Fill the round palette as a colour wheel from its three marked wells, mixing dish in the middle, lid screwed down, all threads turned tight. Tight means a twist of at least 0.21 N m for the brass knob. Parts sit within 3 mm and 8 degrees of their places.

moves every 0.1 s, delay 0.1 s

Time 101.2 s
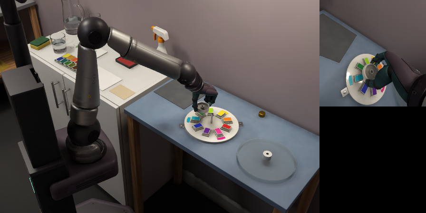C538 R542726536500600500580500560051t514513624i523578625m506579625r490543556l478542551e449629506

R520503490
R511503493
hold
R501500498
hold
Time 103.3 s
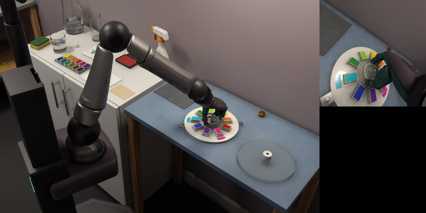C538 R549740533500600500580500560051t514512624i523578625m506579625r490543556l478542551e461633508

Rt500499500i500501500m500501500
R500494499t500497500i499503500m499503500
R500485499t500495500i500505500m500505500
R500470499500501500500i500506500m500505500r500498503l500498504
R501458497500502500500t501506500i500495500m501495500r500497510l501497509
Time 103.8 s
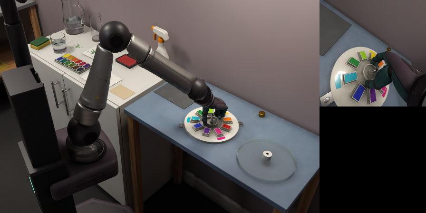C538 R549737533500600500580500560062t514507624i524584626m506584625r490542557l478541552e459632508

R509457488500504500500t501508500i500495500m500495500
R517463479500504500500t501505500m500495500
R528476467500505500500t500504500i500496500m500496500e509503501
R535487459500505500500t500504500e521508502
R539495453500505500500t500499500i500499500m500499500e531512501
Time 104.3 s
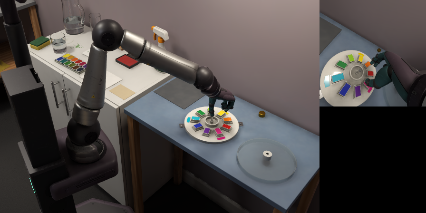C538 R557724524500600500584500555046t515516625i524576626m506576625r490540566l479539560e458632507

R542498450500505500500t500505499i500497499m500497499r500500499l500500499e536514498
R543499448500505500500t500500499i500499500m500499500r500501500l501500500e538516495
R543500447500505500500t500505500i500497500m500498500l500500499e540519492
R543500448500505499500t500500501i500501500m500501500r500500501l500500501e540521490
R543500448500505499500m500501500
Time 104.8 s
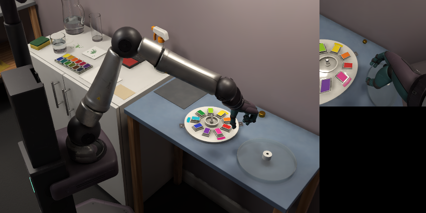C538 R575723503500600500587500549040t515519624i524574625m506575625r490541566l478539559e473639505

R542499450500505499500t500499500
R540501452500506500500
R535510458500505500500
R528519465500505500500
R518524477
